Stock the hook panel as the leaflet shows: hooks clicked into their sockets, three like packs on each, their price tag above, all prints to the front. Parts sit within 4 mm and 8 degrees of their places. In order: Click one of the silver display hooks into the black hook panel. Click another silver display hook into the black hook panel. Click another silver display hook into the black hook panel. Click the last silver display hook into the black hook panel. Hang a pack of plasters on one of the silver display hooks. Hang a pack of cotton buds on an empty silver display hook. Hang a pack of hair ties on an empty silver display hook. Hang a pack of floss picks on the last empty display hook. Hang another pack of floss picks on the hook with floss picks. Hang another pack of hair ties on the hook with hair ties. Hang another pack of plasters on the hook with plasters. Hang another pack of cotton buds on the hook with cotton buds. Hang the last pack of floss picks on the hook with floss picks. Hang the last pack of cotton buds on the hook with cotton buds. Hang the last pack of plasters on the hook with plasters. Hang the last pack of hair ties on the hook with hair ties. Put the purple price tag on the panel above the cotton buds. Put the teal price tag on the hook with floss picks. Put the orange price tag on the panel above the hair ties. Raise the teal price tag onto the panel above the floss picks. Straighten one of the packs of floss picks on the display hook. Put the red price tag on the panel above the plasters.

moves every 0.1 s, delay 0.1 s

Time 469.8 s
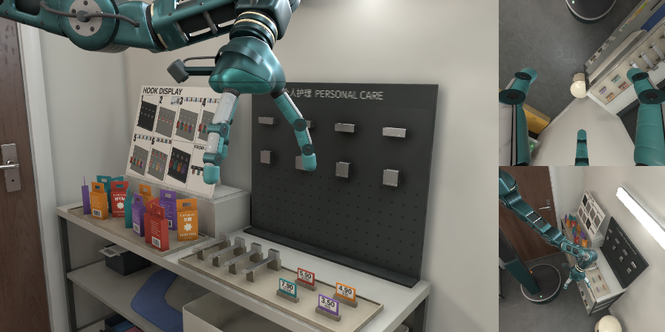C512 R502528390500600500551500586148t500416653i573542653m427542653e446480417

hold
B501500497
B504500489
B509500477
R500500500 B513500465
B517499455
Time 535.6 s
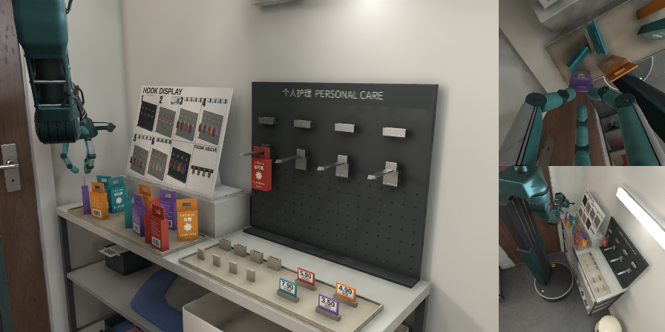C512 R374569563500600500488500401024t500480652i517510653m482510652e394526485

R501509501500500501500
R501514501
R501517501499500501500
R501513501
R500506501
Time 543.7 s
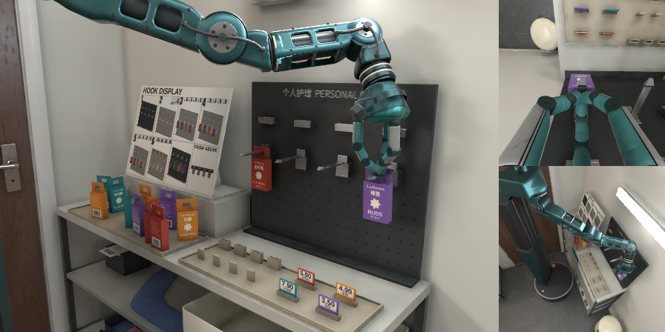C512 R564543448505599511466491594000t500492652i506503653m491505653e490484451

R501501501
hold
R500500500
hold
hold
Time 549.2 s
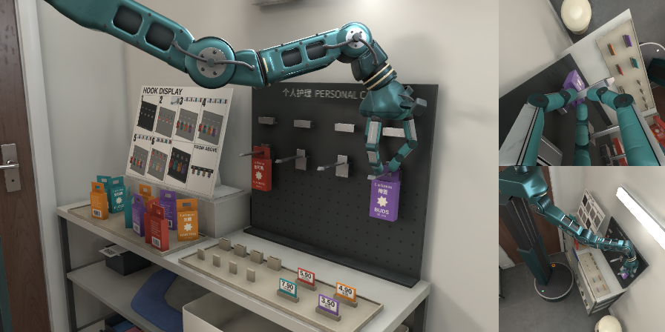C512 R568543453502600503402501520019t500482652i516509652m485509652e485495450

R486492494491500499500
R479492495484501499500t500498500i502501500m498501500
R471489500477503497500
R462487504472506495500t500498500
R449486510473508493500
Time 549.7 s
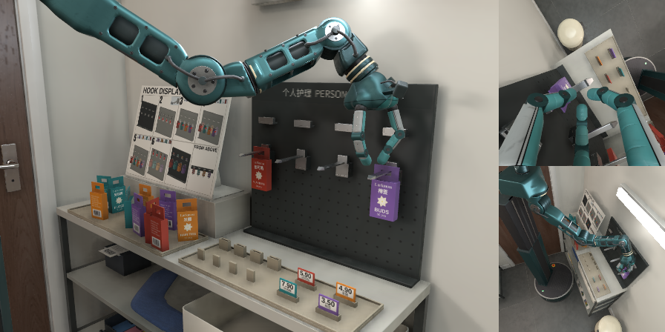C512 R559538450505598481403509521022t500481652i517510652m483510652e478504455

R437487515477510492500
R432494517486510492500
R432503519494508493500
R434514522503506496500
R439523525510503498500
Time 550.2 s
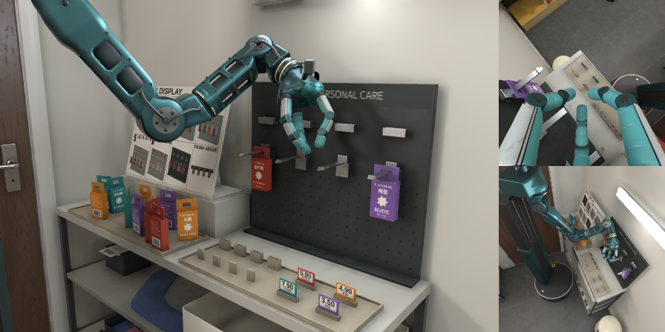C512 R528533457513586450410531530024t500480652i517510652m483510652e454523465

R445529530516500501500
R449532535520498503500
R452532539523497506500
R454530542525497508500
R455527545526497510500
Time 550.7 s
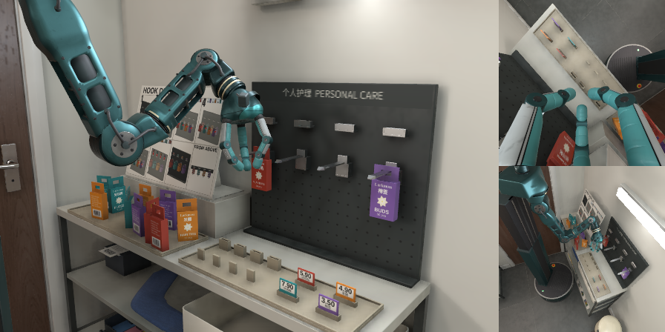C512 R499548474512597478409520537024t500480652i517510652m483510652e433534461

R455523548526497512500
R454518549526498514500
R452513549526500516500
R451507549526502519500
R450502548525504521500
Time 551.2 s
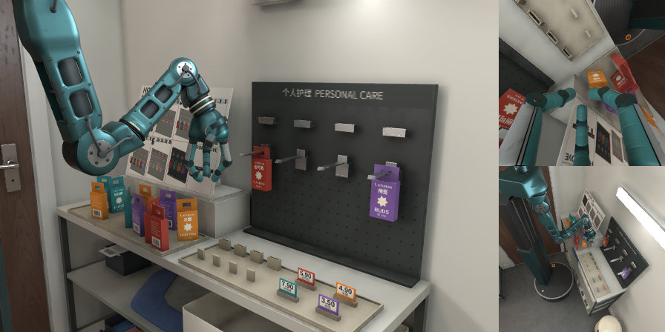C512 R473559500491597524408483535024t500480652i517510652m483510652e422537455

R450496548523507523500
R449491547522509526500
R450487546519512530500
R452484544516514533500
R456481542511517535500
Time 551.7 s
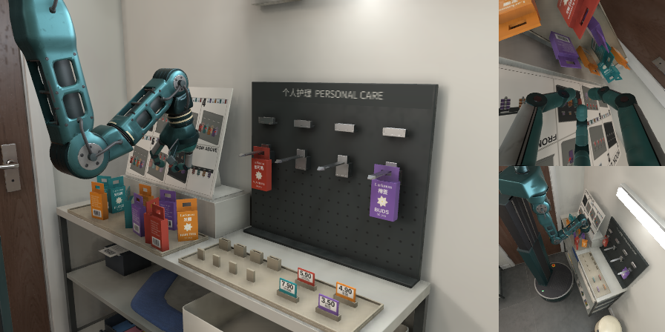C512 R446556526461568562431434530024t500480652i517510652m483510652e418538453

R460481539507519536500
R466484536501520536500
R470488533496521536500
R475494531491522534500
R479500529486522532500
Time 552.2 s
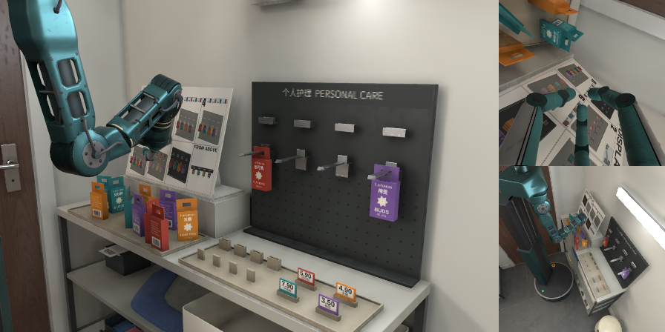C512 R425546547456535582496407537024t500480652i517510652m483510652e418538456

R481506526481522530500
R481511523478522527500
R480516519475522524500
R479519514473522522500
R478522509470522518500
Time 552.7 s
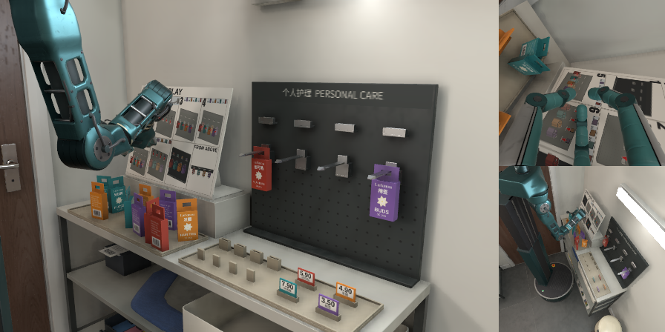C512 R415551560471546584558438553024t500480652i517510652m483510652e418536463

R477523505468522515500
R475523500468522512500
R474521495467522509500
R473518491467523505500
R472516488467524502500
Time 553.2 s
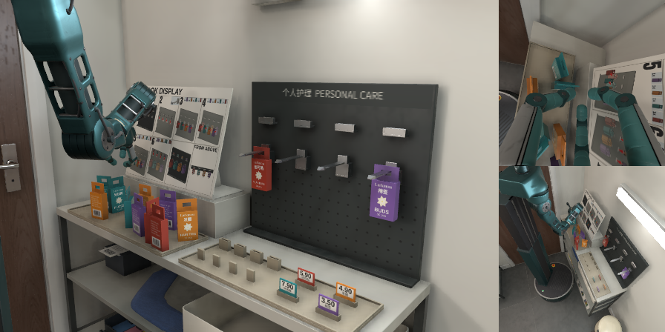C512 R402564561485582555589487543024t500480652i517510652m483510652e416533474

R472512485469523500500
R473507484471522499500
R477503485477518498500
R482500488484513498500
R490499492491508499500
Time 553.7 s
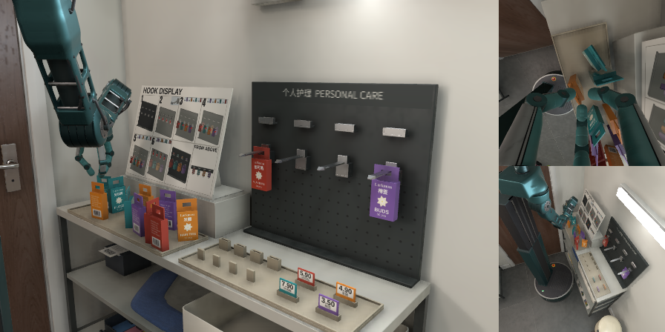C512 R388570552499600508600501507024t500480652i517510652m483510652e409528485

R495500496496504500500
R499500499
hold
hold
R501503500
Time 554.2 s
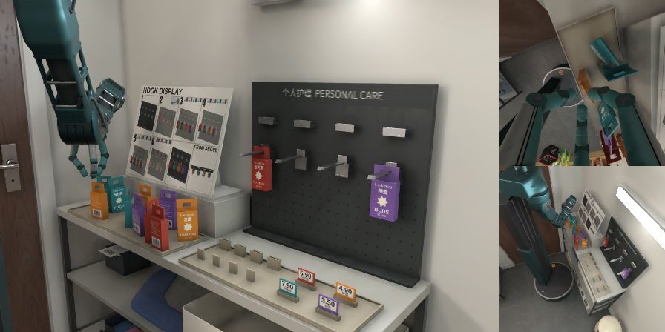C512 R386570550500600499600500499024t500480652i517510652m483510652e407527486

R501508500501501500500
R502513500
R502516501501501500500
R501513500
R500507500
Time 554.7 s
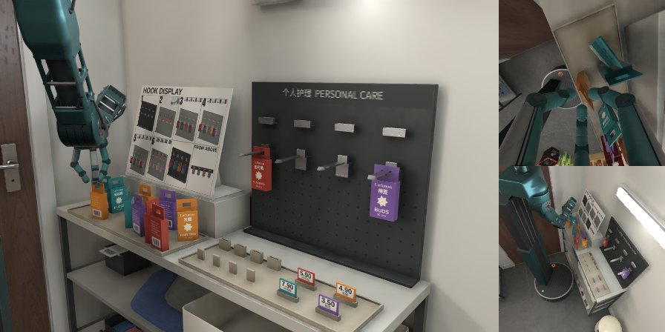C512 R386575550500600500600500497024t500480652i517510652m483510652e408528485

hold
hold
Rt500503500i498499500m502499500
Rt500505500i496498500m504498500
Rt500505500
Rt500505500i496498500m504498500
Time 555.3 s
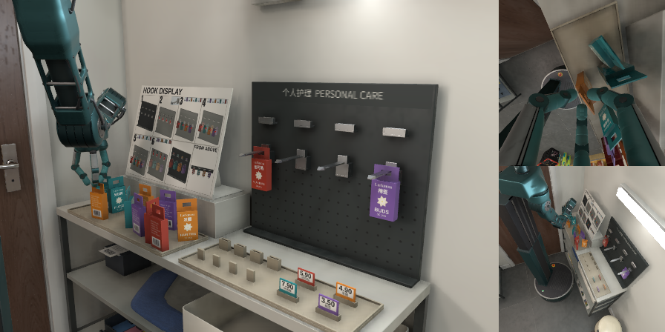C512 R386576550500600501600500497018t500483652i515509652m485509652e408528484

Rt500505500i496498500m504498500
Rt500505500i496498500m504498500
Rt500505500i496498500m504497500
Rt500505500i496497500m504497500
Rt500505500i499500500m505497500
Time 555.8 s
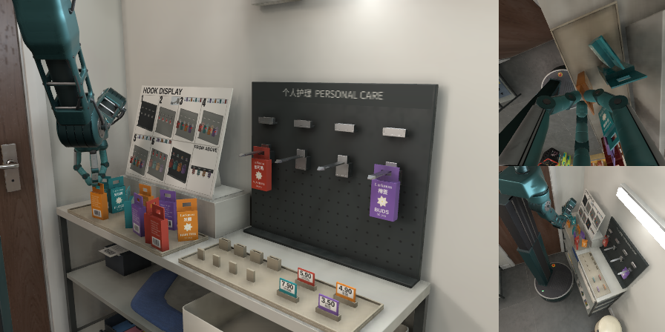C512 R386576550500600501600500497006t500491653i511506653m490506653e408528484

Rt500499500m505497500
Rt500502499i496498498m502499499
Rt500506497i491495496m506497496
Rt500510495i488493493m510495493
R500499500i487493493m511493492
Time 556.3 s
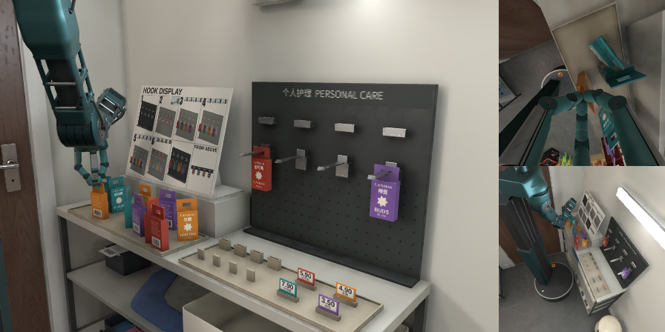C512 R386576550500600501600500497002t500493653i510506653m493504653e408528484

R500491500t500509495
R500482500
R500476499501498501500m510494494
R500476496502496502500
R498485492506491505500
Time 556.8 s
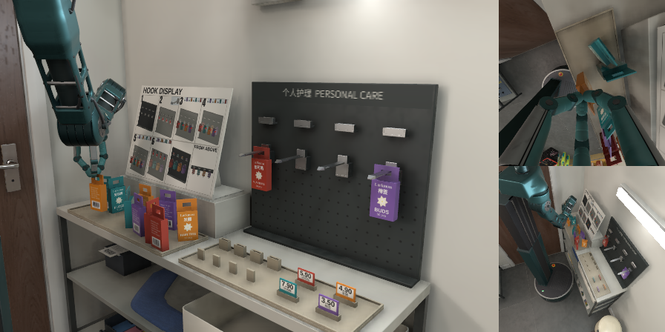C512 R386568550499600502600501499000t500493652i510506653m493504652e408528485

R496496488510486509500
R498499486517482513500
R503494487523480515500
R510486491529481515500
R516478496533484513500
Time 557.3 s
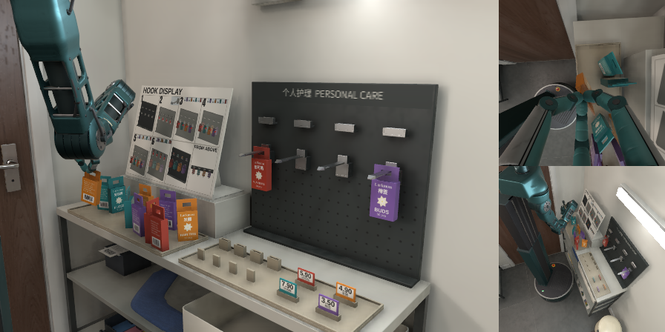C512 R385564545475593528594516531000t500493652i510505653m493504652e411533474

R524470500536488510500
R531464502538491507500
R537460502539495503500
R541457500540498499500
R545455496540500495500
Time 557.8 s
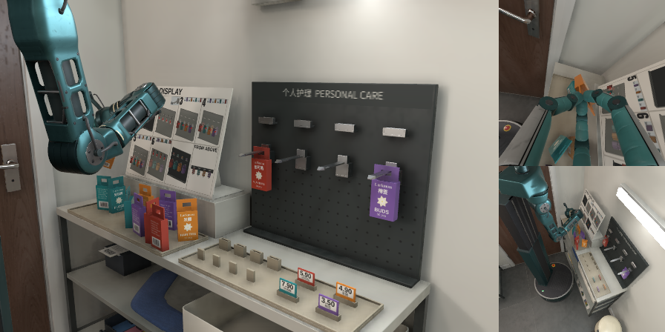C512 R401544546456552573585497553000t500493652i510506653m493504652e416537458

R547455492539502492500
R549456488538504487500
R551458483536506483500
R550461478534508480500
R548464474532508477500
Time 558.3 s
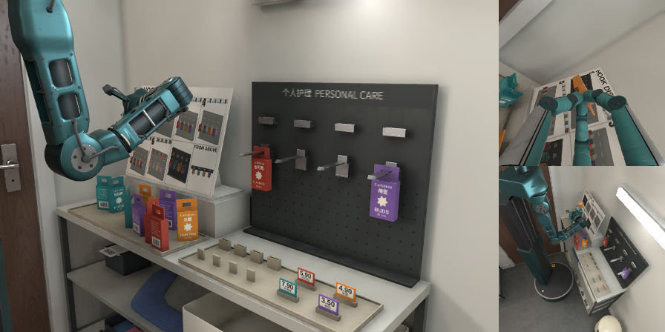C512 R427519540466500594580447529000t500493652i510506653m493504652e417538450

R545468470530509474500
R543473467527510471500
R540478465523511468500
R538483463520511466500
R536490463515511465500
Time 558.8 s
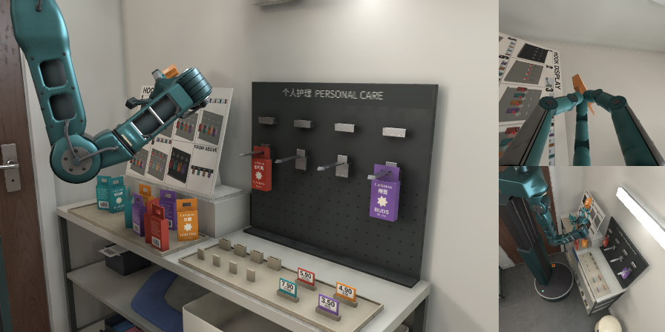C512 R450504522472469591541410482000t500493652i510506653m493504652e419538447

R536496463511511463500
R537502462506512462500
R537508462502512461500
R538514462496511462500
R541520461491510463500
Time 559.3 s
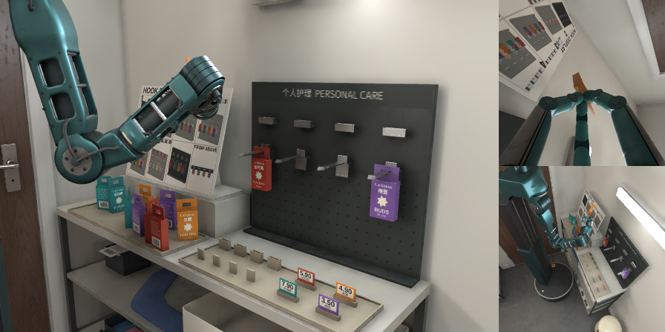C512 R469504501469478593470410469000t500494652i510506653m493504652e425537443

R544525459486509464500
R545528457482509467500
R545530457479507471500
R545531458477506475500
R545531458474505480500
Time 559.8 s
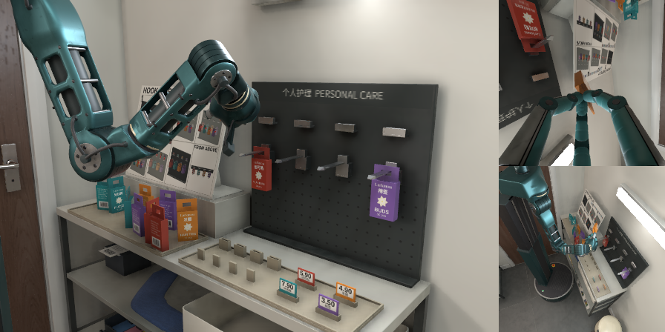C512 R492520479482523596420440499000t500494652i510506653m493504652e435535437

R546531459471503483500
R547531461468501486500
R548531463466500489500
R547528469463498492500
R546523477461496494500
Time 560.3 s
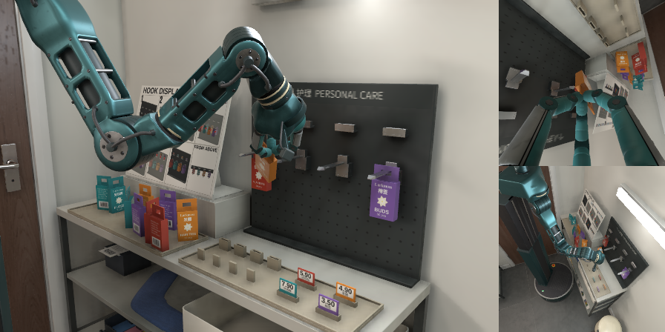C512 R516538457496572569408471525000t500493652i510506653m493504652e448529434

R543515491460493496500
R538508503461492497500
R530501513466492497500
R522496517473493498500
R513494514482495498500
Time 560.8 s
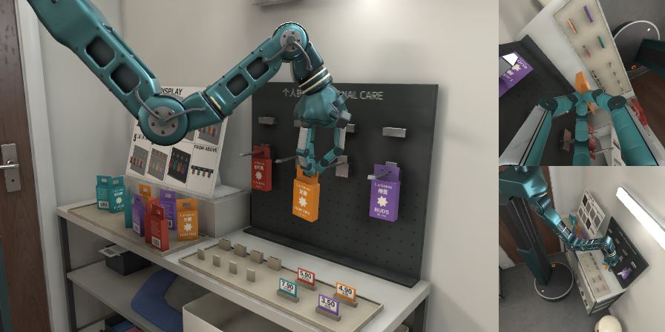C512 R535544453495599510403493523000t500493652i510506653m493504652e464520446

R507495509490497498500
R503497504495499499500
R501499501498500499500
R500500500
hold
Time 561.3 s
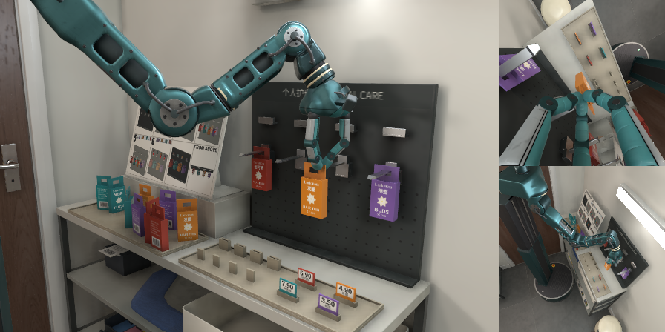C512 R538542456497600496402498520000t500493652i510506653m493504652e466517453

hold
R502500503501499501500
R505501506
R510501510501498501500
R515500515501498502500
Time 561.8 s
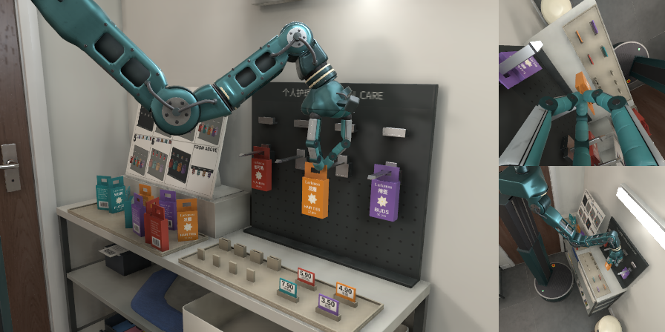C512 R540543458496600497402497519000t500493652i510506653m493504652e467516453

R518500519
R518500521
R515500518
R512500514
R507500508
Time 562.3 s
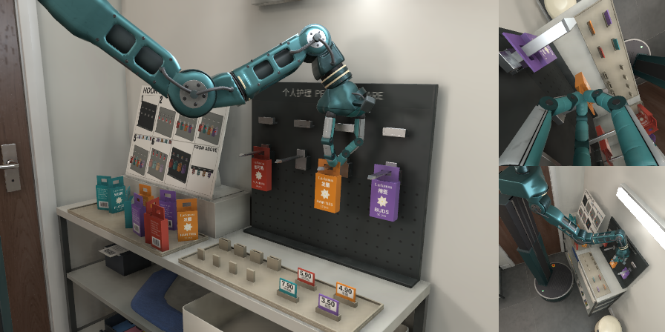C512 R548543467494600497402494518000t500493652i510506653m493504652e474509458

R503500504
R501500501
hold
hold
R501500500500499499500
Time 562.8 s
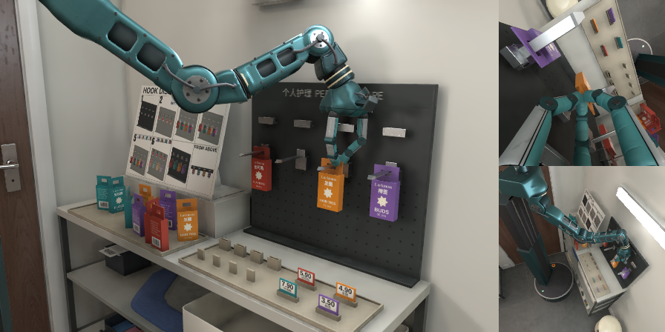C512 R550543469494600497402495518000t500493652i510506653m493504652e475507459

hold
R501500500
Rt500506497i491495495m508496495
Rt500502499i497498499m503498499
Rt500499500i501500500m499500500
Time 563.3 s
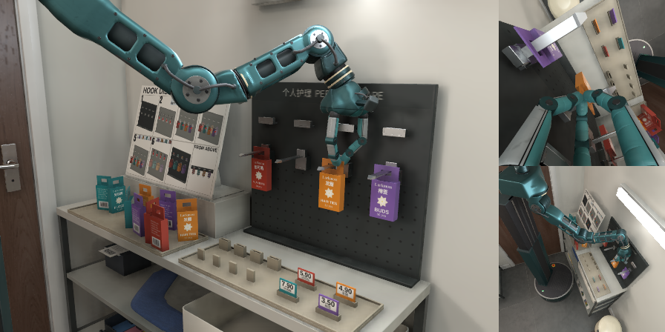C512 R550543469495600497402496517001t500493652i510506653m493504652e475507459

Rt500499500m499501500
Rt500498500i501501500m498501500
Rt500498500i502501500m498501500
Rt500494500i504503499m495503500
Rt500492500i505503499m492505500
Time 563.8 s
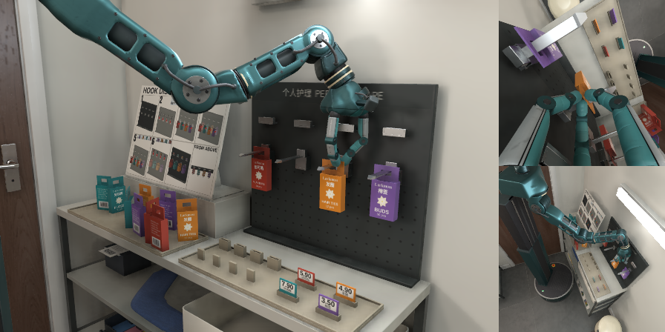C512 R550543469495600497402496517006t500490653i512507654m492505652e475507459

Ri503502499m491505500
Rm492504501
hold
Ri499500500
R500500500
R500497500m498501501
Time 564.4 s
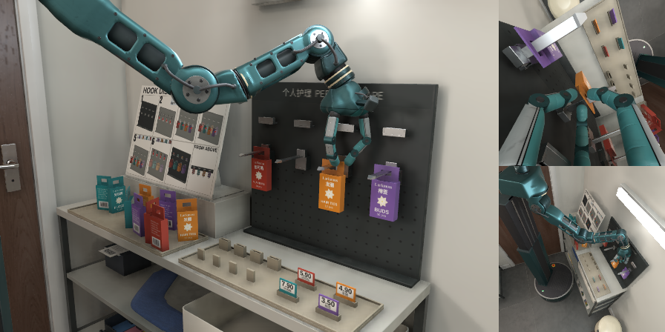C512 R550543469495600497402496517020t500483653i516509652m483510652e475507459

R500493500
R499491499m501499501
R497492498501500499500m503498500
R490496495502501497500
R483500493503502495500
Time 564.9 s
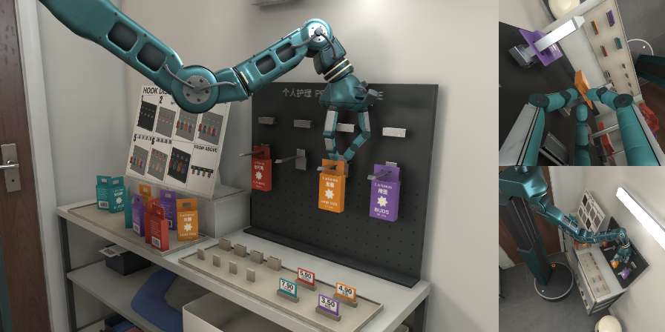C512 R549540468497600498402497517020t500483653i515509652m483510653e475507459

R481504493504502496500
R486505496503502497500
R494506499
R501506502
R505505506500500500500
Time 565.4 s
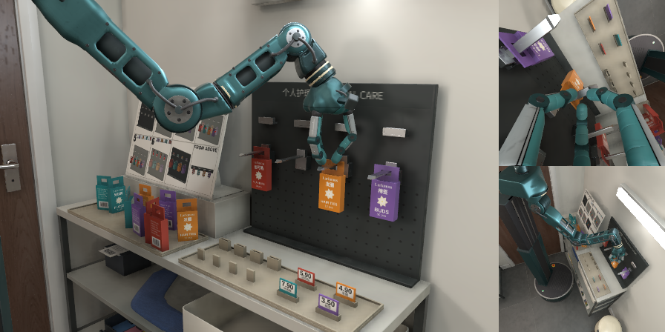C512 R543542466503600503402502520019t500483653i515509652m484509653e467516456

R507502508
R508500509
R508499510
R507499508
R505500506
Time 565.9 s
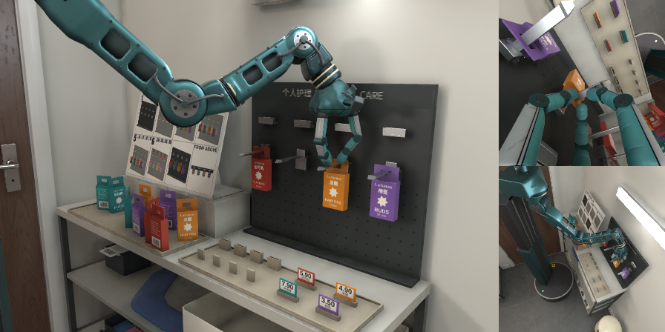C512 R547542471503600503402502520019t500483653i515509652m484509653e469513458

R503500503
hold
hold
hold
R500500500
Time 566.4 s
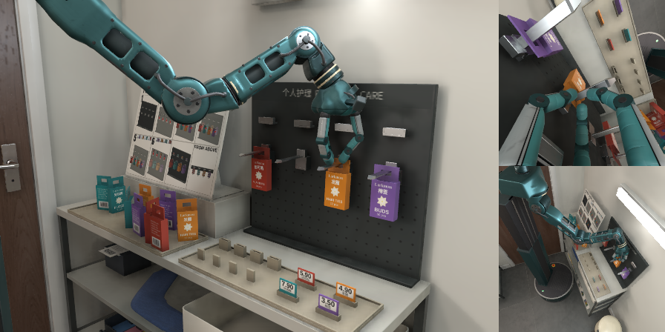C512 R548542472503600503402502520019t500483653i515509652m484509653e470512459

hold
hold
hold
hold
hold
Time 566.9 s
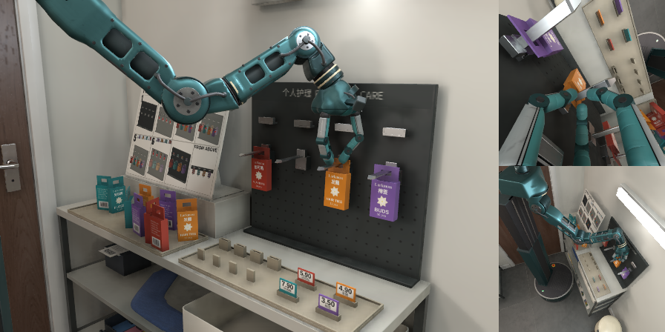C512 R548543472503600503402502520019t500483653i515509652m484509653e470512459

hold
hold
hold
R497496497
R492492495500500499500
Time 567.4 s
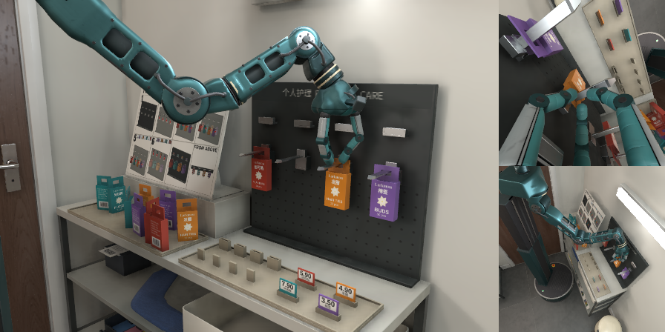C512 R548542472503600503402502520019t500483653i515509652m484509653e470512459

R485487495499502497500
R479485498498503495500t500497500i502501500m498501500
R469485508497504493500
R460487519497504492500i502501500
R450491530499503492500
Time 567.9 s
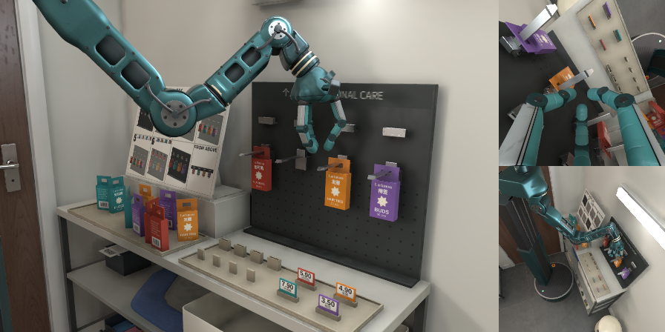C512 R536535472512599500404512525023t500480653i517510652m483510653e464518459

R444496538500501493500
R442501541501498495500
R443505541502496497500
R443508541503495498500
R444510540504494499500
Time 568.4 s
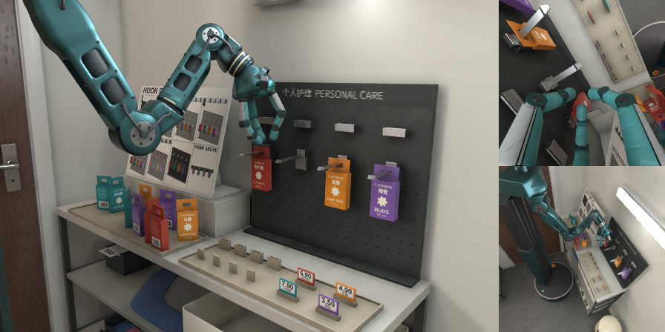C512 R507534492524597502405523523024t500480653i517510652m483510653e443529466

R443513539504493501500
R442515538503491502500
R441517536503490502500
R441519533504490503500
R440521530504490504500
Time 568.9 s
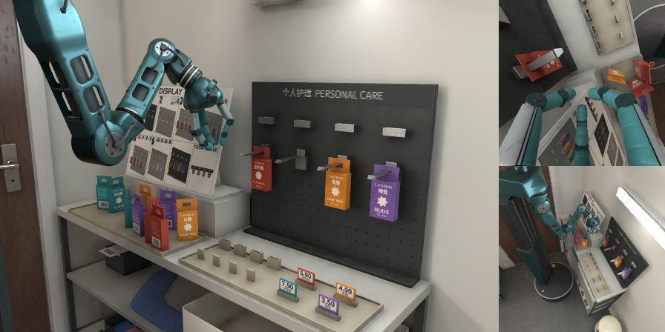C512 R476542512522597512403521510024t500480653i517510652m483510653e424535466

R440522527503490505500
R439524524503490506500
R439527521503491506500
R438530517503492507500
R439530513504493508500
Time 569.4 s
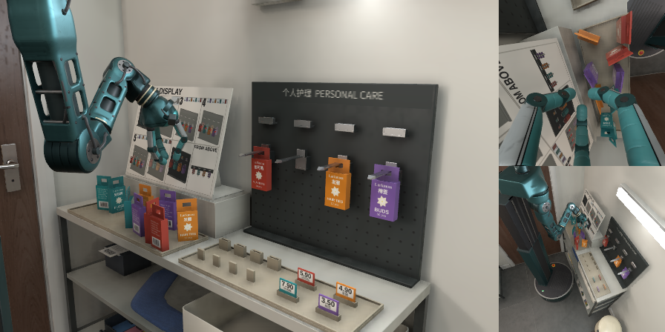C512 R444554525512597520401513495024t500480653i517510652m483510653e413537459

R444530509504494508500
R451529505503496508500
R462524502502498507500
R474517501501499506500
R486510500
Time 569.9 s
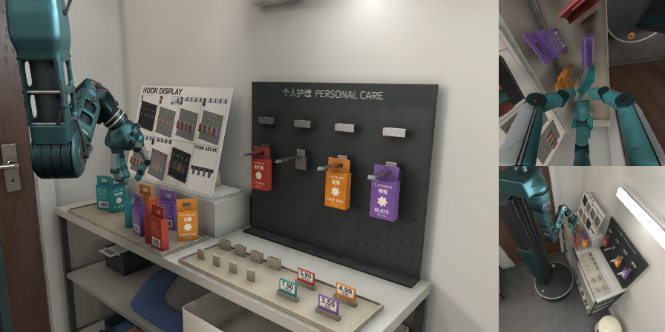C512 R418568528499597525401502488024t500480653i517510652m483510653e409538452

hold
R499501500
hold
hold
R500503502500499500500
R500507504
